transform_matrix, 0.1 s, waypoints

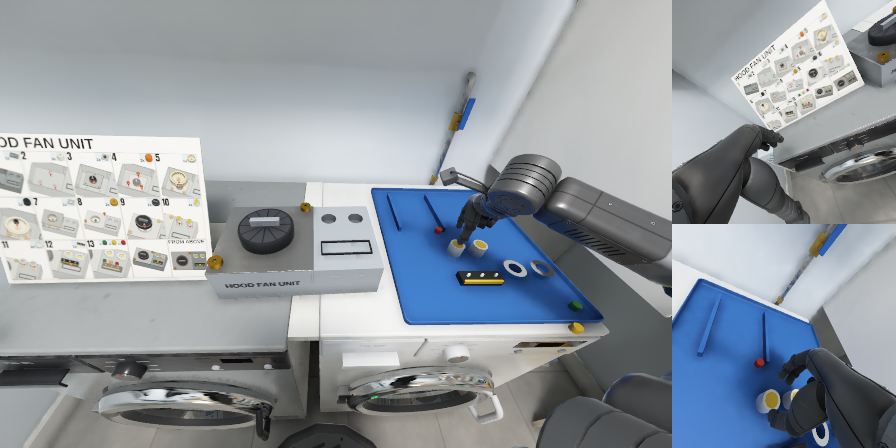R 398 -471 78, 1 0 -100, 67 -74 0, 44, tips 15 18 125, 23 77 125, 6 76 125, -10 41 66, -22 39 60. L 330 421 205, 0 0 -100, -100 9 0, 96, tips 15 12 123, 21 -106 124, 4 -106 125, -13 -107 122, -28 -104 102. Base. Head -20 35. Camera 140 -30 446, 69 -28 -67, -34 -94 5
right matrix: 0.739 0.673 0.005 0.398 0.673 -0.739 0.003 -0.471 0.006 0.001 -1.000 0.078; gripper: 0.044; thumb: 0.015 0.018 0.125; index: 0.023 0.077 0.125; middle: 0.006 0.076 0.125; ring: -0.010 0.041 0.066; little: -0.022 0.039 0.060
left matrix: -0.091 -0.996 0.001 0.330 -0.996 0.091 0.000 0.421 0.000 -0.001 -1.000 0.205; gripper: 0.096; thumb: 0.015 0.012 0.123; index: 0.021 -0.106 0.124; middle: 0.004 -0.106 0.125; ring: -0.013 -0.107 0.122; little: -0.028 -0.104 0.102
base: 0.000 0.000 0.000
head: -0.350 0.610

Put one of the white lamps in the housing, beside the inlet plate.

right matrix: 0.739 0.673 0.005 0.399 0.673 -0.739 0.003 -0.469 0.006 0.001 -1.000 0.077; gripper: 0.043; thumb: 0.015 0.017 0.125; middle: 0.006 0.076 0.126; ring: -0.010 0.040 0.067; little: -0.021 0.040 0.058
left matrix: -0.084 -0.996 0.004 0.330 -0.996 0.084 -0.005 0.421 0.004 -0.004 -1.000 0.205
base: 0.000 0.000 0.001
head: -0.341 0.611
